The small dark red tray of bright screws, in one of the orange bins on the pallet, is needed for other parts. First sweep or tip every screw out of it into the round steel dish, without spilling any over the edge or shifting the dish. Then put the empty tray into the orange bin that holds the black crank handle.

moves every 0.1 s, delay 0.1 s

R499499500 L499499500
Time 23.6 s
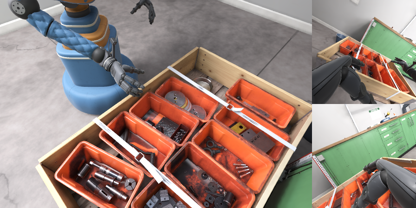C554 R482638379592539495501486401096t517487622i529606624m506607625r482607621e379578413 L476634507458544421410487541096t517513622i529394624m506393625r482393621e407585581

R504499499497499502500t500506502i499494501m500494500r501494500
R510500497493496506500t500511502i499489501m500488500r501488500
R515500496491495508500t500512501i499489501m500488500r501489500
R516500496490494509500t500512500i499488500m500488500r501489500
R518500496489494509500t500510500i499488500m500488500r501488500
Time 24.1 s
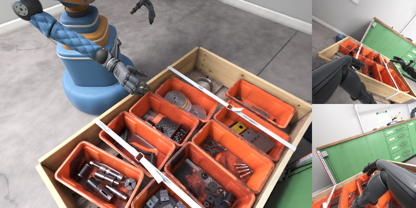C554 R487639378589546496508476403079t517499624i528594625m506595625r483595621e381579412 L476634507458544421410487540096t517513622i529394624m506393625r482393621e407585581

R518501496488494510500t500511500i499489500m500488500r501489500
R519501496487493511500t500512500i499489500m500488500r501488500
R520501496487493511500t500510500i499488500m500488500r501488500
R520501495488493511500t500510500i499489500m500488500r501488500
R520500495488493511500t500509500i499494500m500495500r500495500
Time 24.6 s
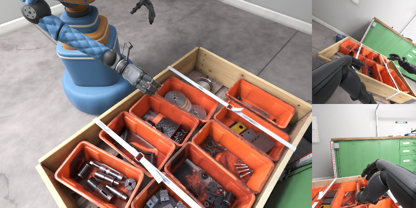C554 R496641376580560494525459412046t517514624i526577625m506577625r485578621e389581410 L476634507458544421410487540096t517513622i529394624m506393625r482393621e407585581

R520500495487493511500t500499500r500496500
R520501496487493511500t500506499i500494499m500497499
R520501496487493511500t500502500i500499500m500498500
R520501496487493511500t500505499i500497499e519502496
R519502496488493510500t501511498i500495499m500497500
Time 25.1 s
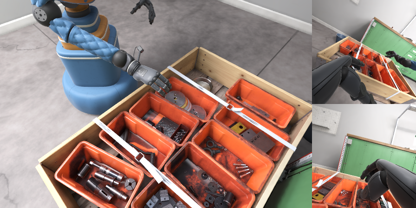C554 R508643373565574487548446431030t517523624i525568625m506570624r485570621e398583409 L476634507458544421410487540096t517513622i529394624m506393625r482393621e407585581

R519501496488494510500t500501500i500501500m500499500
R519501497488494510500
R518501497488494510500m500501500
R516501497489494509500m500501500
R515501498491494508500i500501500
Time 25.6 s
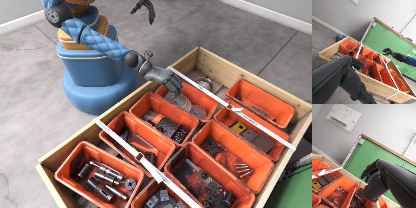C554 R518645370553581476565443450028t517525623i525569624m506569624r485570621e409584408 L476634507458544421410487540096t517513622i529394624m506393625r482393621e407585581

R510500498493496506500
R504499499
hold
hold
R500498500500500500500
hold
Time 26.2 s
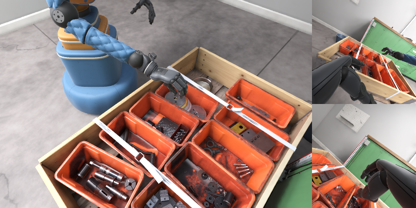C554 R522645370549583472571444458028t517525624i526569624m506569625r485570621e414584408 L476634507458544421410487540096t517513622i529394624m506393625r482393621e407585581

hold
R499501501 L500502500
R498507501e501508503 L499507500e502508500
R499513500e500516504 L499512500e501514501
R499518500500500501500e500521503 L499517501e501519502
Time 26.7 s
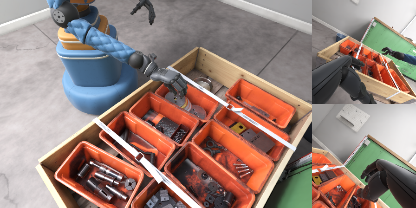C554 R522647370549583472571444458028t517525624i526569624m506569625r485570621e414585408 L476636507458544421410487541096t517513622i529394624m506393625r482393621e407586581

R500519500e501521502 L500519501500500500500e502520501
R498524501e503521501 L499524501e503521499
R499524500e504521500 L499525500e503520499
R499521500e503521500 L499521500e503520500
R499519500e501521500 L499519500e502520501
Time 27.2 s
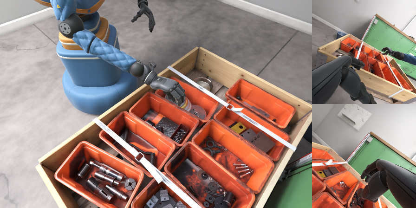C554 R521660370548583472572445458028t517525624i526569624m506569625r485570621e415596409 L475648507458544421410486541096t517513622i529394624m506393625r482393621e408597581

R499519500e501521501 L499519501e502520501
R500519500e502521501 L499520500e503520501
R500518501e501520500 L500518500500500501500e503519502
R499518501e501520500 L500519500e503519501
R499518500e501520500 L500519501e502519501
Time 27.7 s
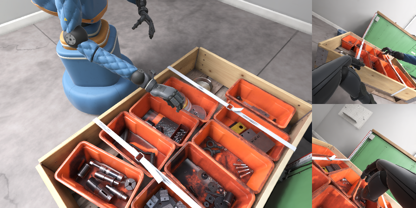C554 R521670370548583472572445458028t517525624i526569624m506569625r485570621e415608409 L475659507458544421410486541096t517513622i529394624m506393625r482393621e409608582

R499519500e502520499 L499519501e502519502
R500518500e501520499 L499518501e502519502
R500518500e501520500 L499519500e502519502
R499519500e502520500 L500520500e503519502
R499518500e501519500 L500518500e502519502
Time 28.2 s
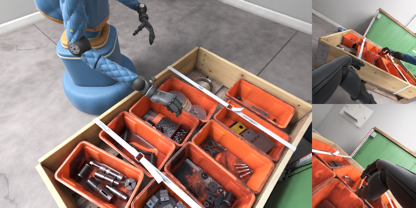C554 R521683370548583472572445458028t517525624i526569624m506569625r485570621e415619409 L475671507457543421410485541096t517513622i529394623m506393625r482393621e409618583

R499518500e501519499 L499518500e502519501
R500518500e502519499 L499518500e502519502
R500518501e502519500 L500519500e503519502
R500517500e502519500 L500518500e503518502
R500517500e502519500 L500517500500500499500e503518502
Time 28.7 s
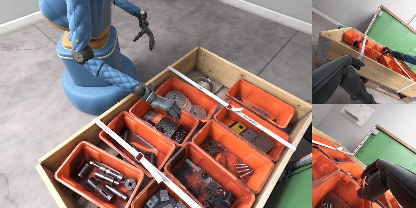C554 R521693370548583472572445458028t517525624i526569624m506569625r485570621e415629409 L475681507457543421410485541096t517513622i529394623m506393625r482393621e410628584

R500517500e502519500 L500518500e503518502
R500516501e501519500 L500517500e503518503
R500512501e499519501 L500513500e503517505
R500507500e500514503 L500508501e502512505
R501501500500500499500e501507503 L500503500499500499500e502505502
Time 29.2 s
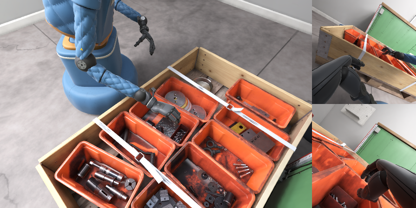C554 R521703370548583472572445458028t517525624i526569624m506569625r485570621e415639409 L476692507458544421410486541096t517513622i529394623m506393625r482393621e411638586

hold
L499499500500500500500
hold
hold
R500508498501500501500
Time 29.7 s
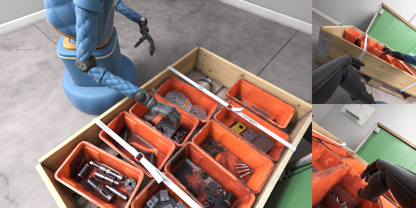C554 R522704370548583472572444458028t517525624i526569624m506569625r485570621e415641410 L476692507458544421410487541096t517513622i529394623m506393625r482393621e411639587

R501517496502500503500
R503524496503500505500 L500500500
R503527495503501506500
R503529494503501506500
R503530495504500506500
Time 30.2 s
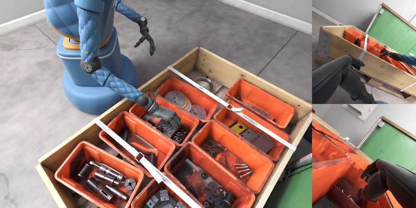C554 R523714368543587475575450456028t517525624i526569624m506569625r485570621e422642408 L476692507458544421410487541096t517513622i529394623m506393625r482393621e412639587

R502529495503500505500
R501526496502500504500
R501521497
R500516499501501501500
R500512500
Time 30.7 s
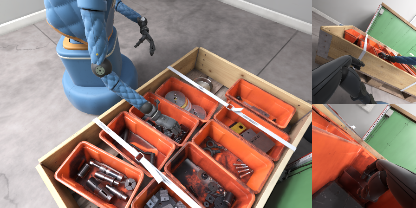C554 R524729366536591479578459454028t517525624i526569624m506569625r485570621e436641402 L476692507458544421410487541096t517513622i529394623m506393625r482393621e412639587

R500509500500500500500
hold
hold
hold
hold
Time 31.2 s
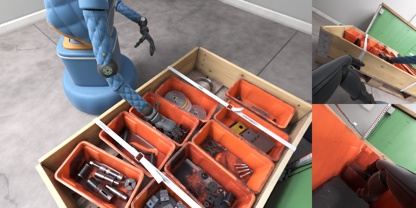C554 R524734365535591479578459453028t517525624i526569624m506569625r485570621e442641401 L476692507458544421410487541096t517513622i529394623m506393625r482393621e412639587

hold
hold
R499497501
hold
R499497501
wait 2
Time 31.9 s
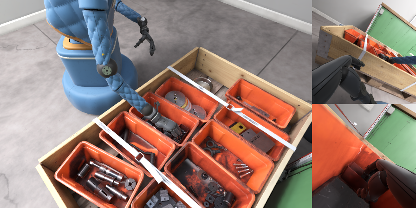C554 R524734366535591479578459453028t517525624i526569624m506569625r485570621e441641402 L476692507458544421410487541096t517513622i529394623m506393625r482393621e412639587

R500499500t500503500i500498500m500497500r500497500
R500501500t500505500i500496500m500495500r500494500
R500501500i500496500m500495500
R500500500t500504500i500496500m500495500r501494500
R499500500t500504500i500496500m500495500r501494500
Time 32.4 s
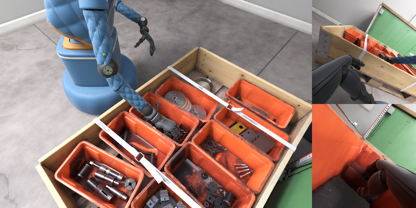C554 R524734366535591479578459453021t517529624i525566624m506565625r486565621e442641402 L476692507458544421410487541096t517513622i529394623m506393625r482393621e412639587

Rt500504500i500496500m500495500r501494500
R500499501t500504500i500496500m500495500r501494500
R500500501t500504500i500496500m500495500r501494500
Rt500504500i500495500m500495500r501494500
Rt500504500i500495500m500495500
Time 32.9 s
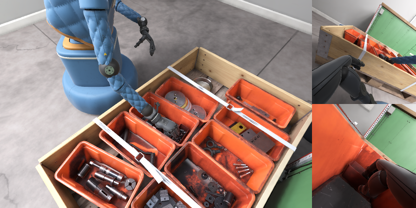C554 R524735366535591479578459453008t517534624i525560625m506557625r487556621e443641402 L476692507458544421410487541096t517513622i529394624m506393625r482393621e412639587

Rt500504500i500495500m500495500
R500499500i500495500
Rt500505499i500498499m500498499r500498499
Rt501516494i499493496m500496497r500497498
Rt503525489i499488494m500493496r500496498
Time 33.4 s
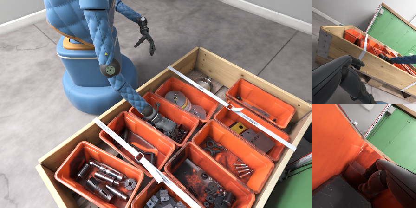C554 R524735366535591479578459453000t517537624i524555625m506553625r487552621e444641402 L476692507458544421410487541096t517513622i529394624m506393625r482393621e412639587

Rt504527487i499485493m500492495
Rm500491496
Ri499484493
hold
R499498501m500491495
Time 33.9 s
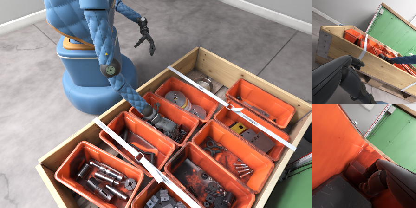C554 R524736366535591479578459453000t517540623i524555624m506553625r487551621e444641402 L476692507458544421410487541096t517513622i529394623m506393625r482393621e412639587

R499494501
R498485502
R498478502501500500500
R498475502
R498475502500500501500e477505514
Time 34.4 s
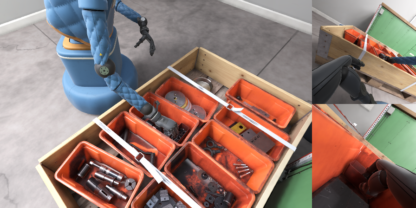C554 R523731366534592480579460453000t518541622i524555624m506553625r487551621e437642403 L476692507458544421410487541096t517513622i529394624m506393625r482393621e412639587

R498476500
R499477500t502524489
R499478501500499500500
R498479502
R498480503e490486474
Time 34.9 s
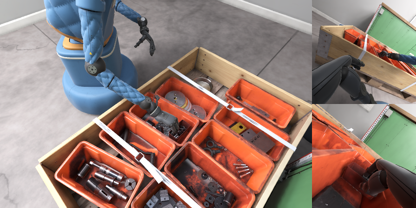C554 R523720367533592480579461453000t518541622i524556625m506553625r487551621e425641403 L476692507458544421410487541096t517513622i529394624m506393625r482393621e412639587

R498478503501500501500e491485474
R500466505501499502500e490479468
R501455511501498502500e490473463
R505452517499497503500e496473465
R510455523498496504500e504479473
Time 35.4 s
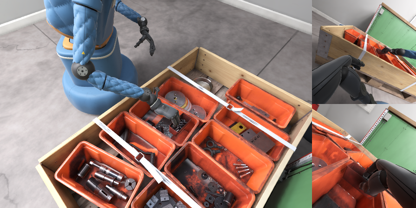C554 R522704370531593482581464454000t518541622i524556625m506553625r487551621e419630387 L476692507458544421410487541096t517513622i529394624m506393625r482393621e412639587

R515458529496494504500
R519461534495493504500
R522464538494493504500
R523467540493493504500e528508502
R524472542493492505500t501523490m500490495e528518515
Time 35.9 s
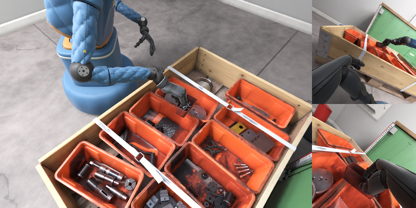C554 R530683386526594478588468465000t518541622i524556625m506553625r487551621e426623377 L476692507458544421410487541096t517513622i529394623m506393625r482393621e412639587

R526477544493492505500e525531533
R527482546492491505500e530530537
R527488547492491505500e537521532
R528494546492491505500
R527500546492491505500
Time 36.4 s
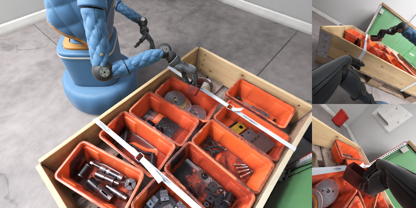C554 R544673410520592467595473484000t518541623i524556624m506553625r487551621e442635391 L476692507458544421410487541096t517513622i529394624m506393625r482393621e412639587

R526507545493492505500
R525513543493492504500
R522518539493493504500
R519522535494493504500
R516524530496494503500
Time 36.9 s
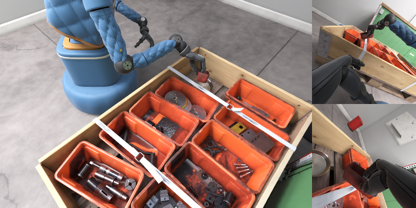C554 R558679434517588457598482502000t518541623i524556624m506553625r487551621e461640408 L476692507458544421410487541096t517513622i529394624m506393625r482393621e412639587

R513523524497495502500
R507513514498497501500
R502502505
hold
hold
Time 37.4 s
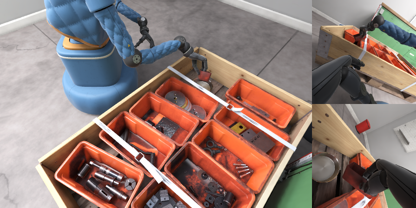C554 R564688444517587453599486510000t518541623i524556624m506553625r487551621e468640418 L476692507458544421410487541096t517513622i529394623m506393625r482393621e411639587

hold
hold
R499499499
R499499498
hold
hold
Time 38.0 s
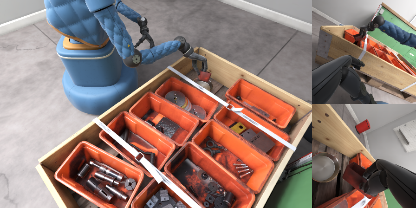C554 R564688444517587453599486510000t518541623i524556624m506553625r487551621e468640418 L476693507458544421410487541096t517513622i529394624m506393625r482393621e411639587

hold
R502495502502498496500t501523490i499482492m500489494
R504493504504495493500
R505492505506493491500
R506492505507493490500
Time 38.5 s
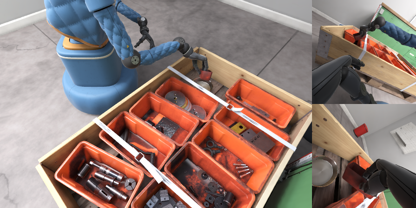C554 R565687445525587458597479514000t517540623i524555624m506552625r487551621e467640416 L476692507458544421410487541096t517513622i529394623m506393625r482393621e412639587

R507492504507493489500
R508491506508492488500
R507491506508492488500
R507491506508492488500
R508492505508492488500
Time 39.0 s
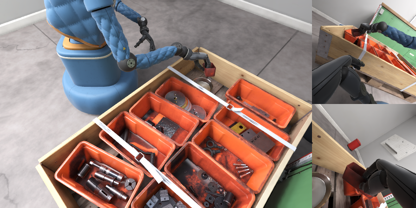C554 R570683449548585476588457522000t517540623i524555624m506552625r487551621e463640411 L476692507458544421410487541096t517513622i529394624m506393625r482393621e412639587

R507492505508492488500
R507492505507492488500
R507492505506493489500
R506493504506494491500
R504494504505495492500
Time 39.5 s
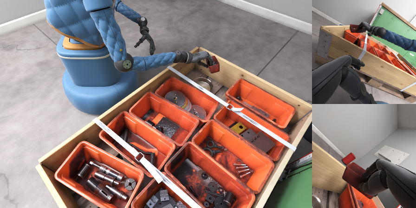C554 R575680452566575495573437527000t517540623i524555624m506552625r487551621e459642412 L476692507458544421410487541096t517513622i529394623m506393625r482393621e412639587

R501497502503497495500e493508523
R500498501
hold
hold
hold
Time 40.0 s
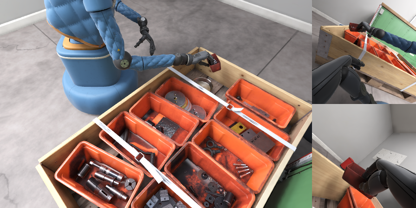C554 R577679453570571500568432527000t517540623i524555624m506552625r487551621e456644419 L476692507458544421410487541096t517513622i529394623m506393625r482393621e412639587

hold
R499496501
hold
R500496500
hold
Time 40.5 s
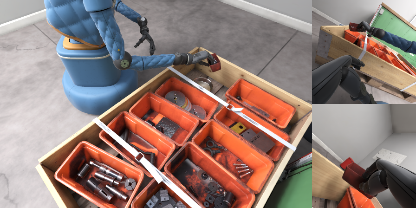C554 R576679453570571500568432527000t517540623i524555624m506552625r487551621e456644418 L476692507458544421410487541096t517513622i529394623m506393625r482393621e411639587

hold
hold
R499497500500499500500
R500497499501497499500
R501497498501493499500
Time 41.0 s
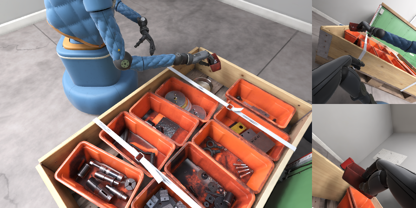C554 R577679453570571501568432528000t517540623i524555624m506552625r487551621e456644417 L476692507458544421410487541096t517513622i529394623m506393625r482393621e412639587

R499498498501489499500
R498498495502487500500
R495501496502487502500e504497494
R495502495501488503500t500523490m500489493r500498499e505497495
R494502497501491503500e504499498
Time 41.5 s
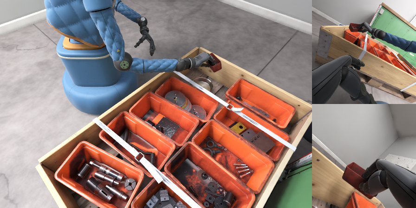C554 R576680452567572518562432540000t517540623i524555624m506552625r487551621e457643415 L476692507458544421410487541096t517513622i529394624m506393625r482393621e411639587

R496500498500495501500
hold
R500498500500500500500
hold
hold
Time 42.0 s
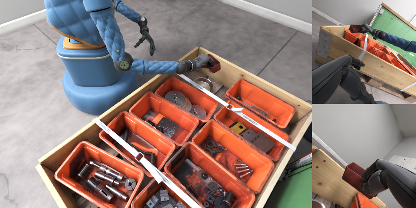C554 R575681451564573522561434544000t517540623i524555624m506552624r487551621e458642414 L476692507458544421410487541096t517513622i529394624m506393625r482393621e412639587

R497495499499497504500
R495494498498494508500
R494495496498495509500e517477460
R493496498498497508500e513482473
R494496499498498507500e506491487
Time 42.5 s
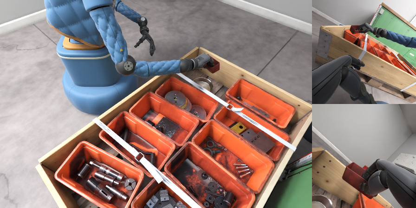C554 R573681450555580523564442550000t517540623i524555624m506552624r487551621e463636400 L476692507458544421410487541096t517513622i529394623m506393625r482393621e412639587

R494496501497499508500e499502502
R492497500495502510500e493510514
R491499498493505511500e491514522
R492501498492509510500
R492503498491512509500
